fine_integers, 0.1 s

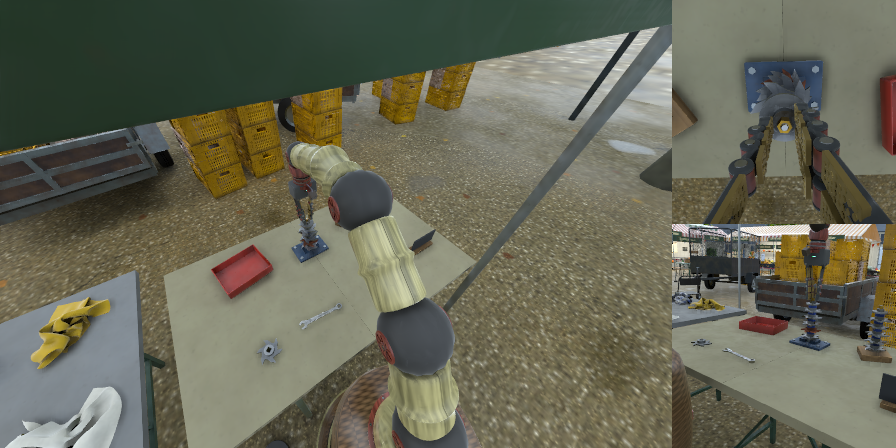R 741 122 213, 0 0 -100, -35 94 0, 22. Base. Camera 59 173 856, 68 -18 -71, -25 -97 0
74103,12151,21273,-5525,30888,47,2183,0,0,0

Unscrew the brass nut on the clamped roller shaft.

73978,12115,21240,1771,31299,127,2184,7,-1,1
